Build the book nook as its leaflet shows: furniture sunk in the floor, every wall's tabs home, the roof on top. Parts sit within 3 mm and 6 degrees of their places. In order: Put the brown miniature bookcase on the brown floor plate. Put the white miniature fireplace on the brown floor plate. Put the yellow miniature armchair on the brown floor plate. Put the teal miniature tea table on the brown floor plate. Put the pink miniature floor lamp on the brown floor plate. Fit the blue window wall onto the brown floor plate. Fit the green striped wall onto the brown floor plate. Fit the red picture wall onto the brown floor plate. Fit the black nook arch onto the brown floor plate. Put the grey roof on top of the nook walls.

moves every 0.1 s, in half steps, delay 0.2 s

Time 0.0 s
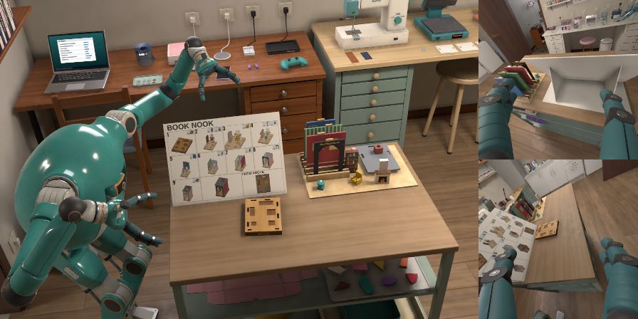C536 R420761540581549533511542410126t500425646i512574647m488574647e325787501 L465748702543542420410526465126t500575645i512426647m488426647e403785768

hold
R500494500 L500494500
R499480501e503488500 L497480500e501486499
R497464500499500499500e503472503 L496464501499500499500e500472497
R497450500e500458503 L496450501500500497500e497456497
R497442500500500497500e497448503 L499442501e497444500
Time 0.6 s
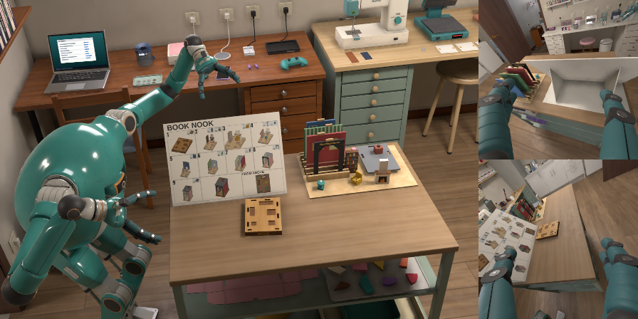C536 R420758540581549533512541410126t500425646i512574647m488574647e326785501 L464744702543541420410527465126t500575645i512426647m488426647e404784768

R497440500e496444501 L499440501e497442500
R497454500e494452503 L497452500499500499500e494454500
R499456501e493454504 L497456500e490458501
R499456501e490450504 L499456501e489452500
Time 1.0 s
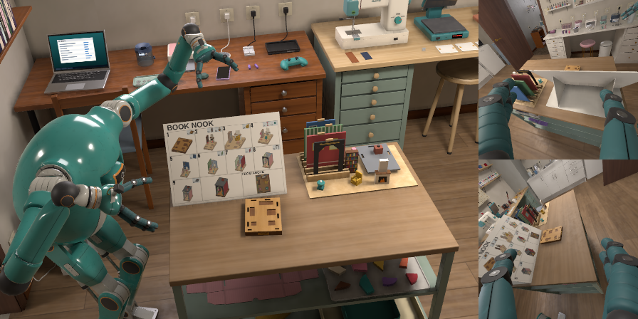C536 R419745540582548533512541410126t500425646i512574647m488574647e325772502 L463731702544541420410528466126t500575645i512426647m488426647e403770768

R499454499e486446505 L499454501e487448501
R499460499e483448505 L500462500e484452501
R501464499e481448506 L503466500e483452502
R504478499e480454508 L506480500501500501500e482460501
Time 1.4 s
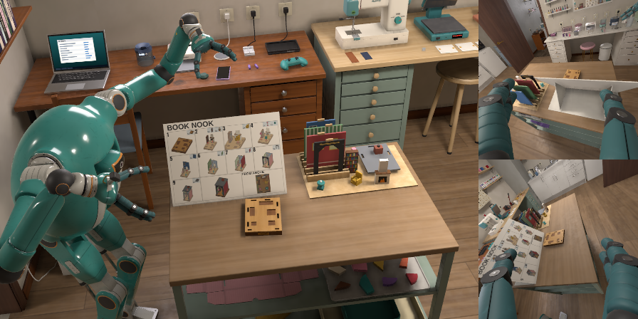C536 R419736540582548533512541410126t500425646i512574647m488574647e323764503 L463722702544540419410528465126t500575645i512426647m488426647e401762768

R509498498501502504500e484468506 L510498499501500504500e486474499
R507510499 L509508498501498504500
R504510499500500503500 L506510497
hold
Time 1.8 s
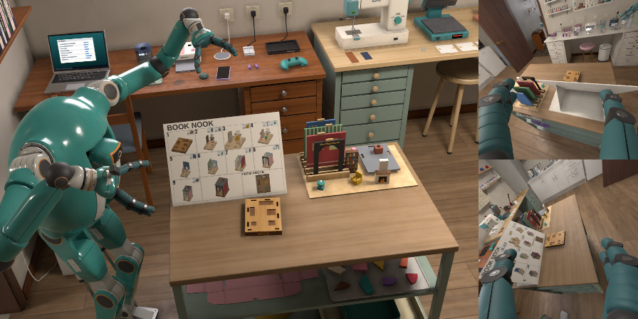C536 R420733540581549533511542410126t500425646i512574647m488574647e320754504 L464719702543542420410527466126t500575645i512426647m488426647e398753768

hold
hold
hold
B500498502
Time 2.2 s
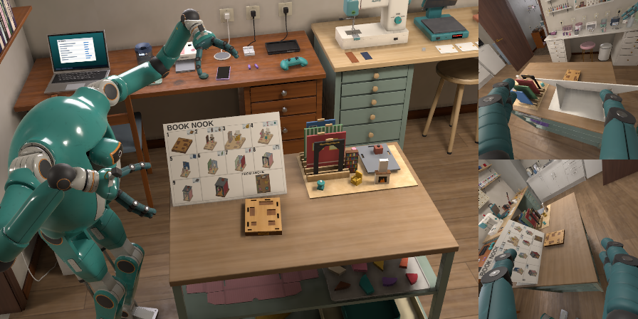C536 R420734540580550533511542410126t500425646i512574647m488574647e320754504 L465720702543542420410526465126t500575645i512426647m488426647e397753768

B500497503
B499495505
B499493507
B498491509
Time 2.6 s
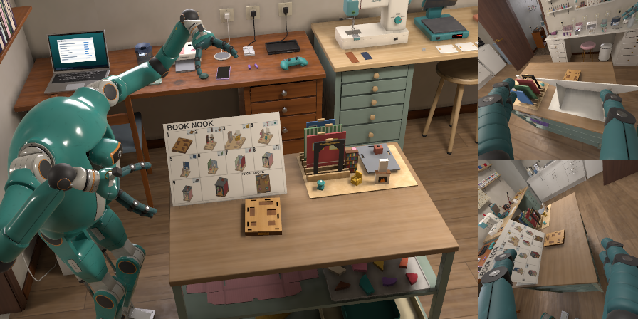C536 R420733539580550533512541410126t500425646i512574647m488574647e320754503 L464720702544542420410526465126t500575645i512426647m488426647e397753768

B498489510
B498488512
B499486514
B498485515
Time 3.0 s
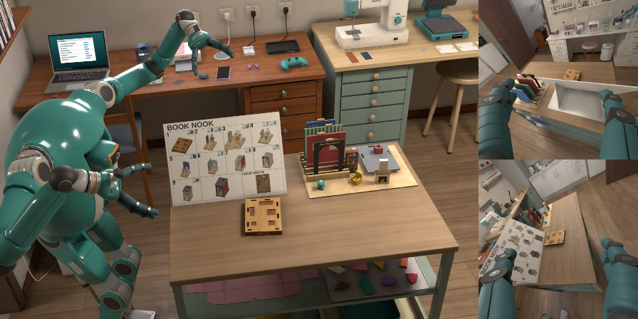C536 R422733538579549535514541410126t500425646i512574647m488574647e322754500 L461720702546542422411526462126t500575645i512426647m488426647e392753766

B498483517
B497481518
B497480520
B497478521
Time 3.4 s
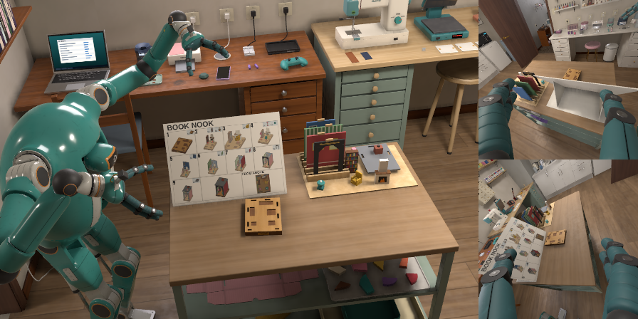C536 R424733536578550539519541411126t500425646i512574647m488574647e326754493 L455720702550542424413526458126t500575645i512426647m488426647e384753762

B497477523
B497475525
B497474526
B497473527
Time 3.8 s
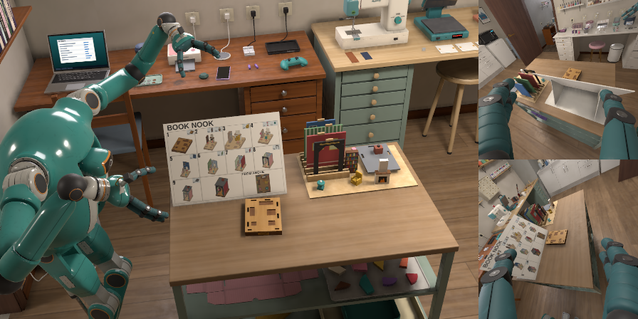C536 R427733534575550544525541412126t500425646i512574647m488574647e332754485 L448720701555542427416526452126t500575645i512426647m488426647e373753757

B496471528
B496470530
B496469531
B496467532
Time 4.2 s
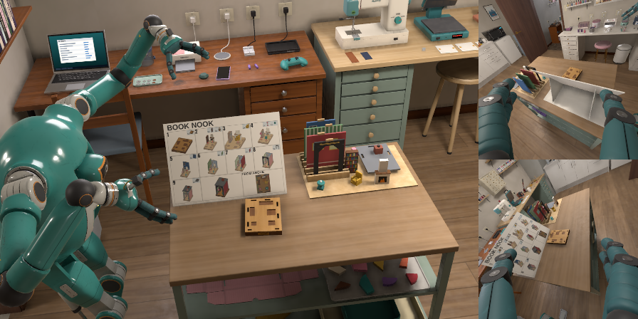C536 R433733531570550551533541415126t500425646i512574647m488574647e344754472 L437720699561542433421526444126t500575645i512426647m488426647e356753747

B496466533
B496465534
B496465535
B496464536
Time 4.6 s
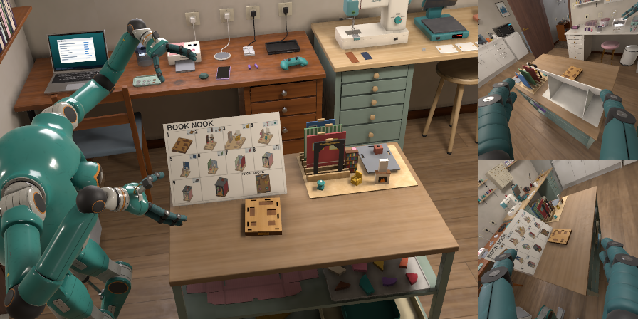C536 R438733528566549557540541418126t500425646i512574647m488574647e353754463 L427719696567542438426526438126t500575645i512426647m488426647e344753738

B496463537
B495462537
B495461538
B495460539
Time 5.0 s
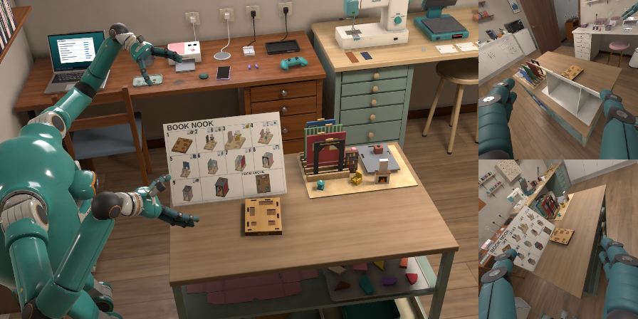C536 R444733526559550564549541423126t500425646i512574647m488574647e367754452 L416719691573542446433526430126t500575645i512426647m488426647e329753724

B496460540
B496460540
B495460540
B495459540
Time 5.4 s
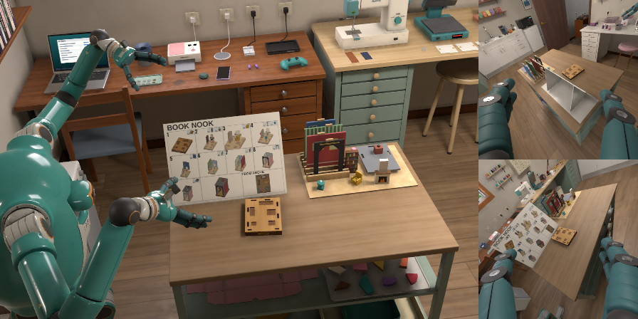C536 R451733524551549570557541429126t500425646i512574647m488574647e383754441 L404719685579542455442527423126t500575645i512426647m488426647e313753708

B495458541
B495458541
B495459541
B496459541
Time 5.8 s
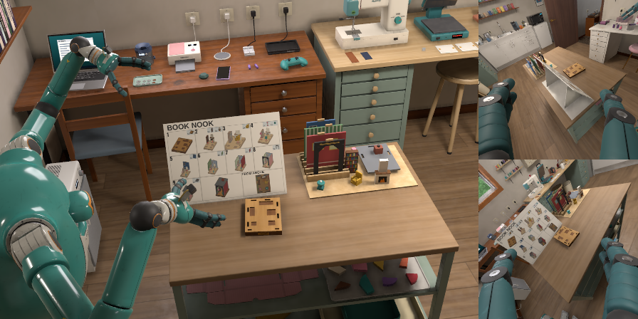C536 R459733523542549576566541437126t500425646i512574647m488574647e401754433 L392719677584542465452527416126t500575645i512426647m488426647e300753688

B496458541
B495458541
B495459541
B495459540
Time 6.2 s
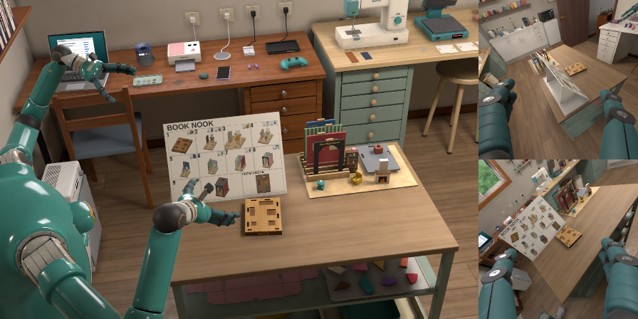C536 R467733523532550581573541445126t500425646i512574647m488574647e421754426 L382720667588542476463526411126t500575645i512426647m488426647e289753667

B495460539
R501500501 B496460539
B496461539
B495461539
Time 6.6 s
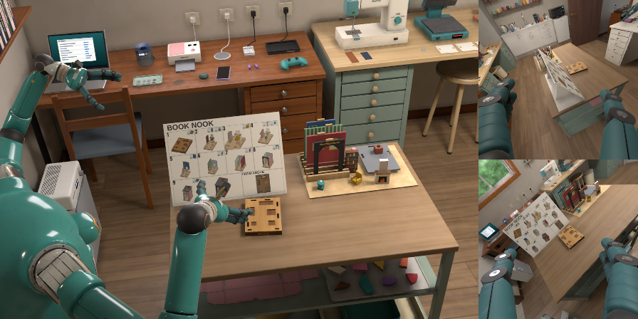C536 R475733523522549584579541455126t500425646i512574647m488574647e441754422 L372719657590542486474526407126t500575645i512426647m488426647e280753645

B495462538
B496463537
B496463536
B496464535
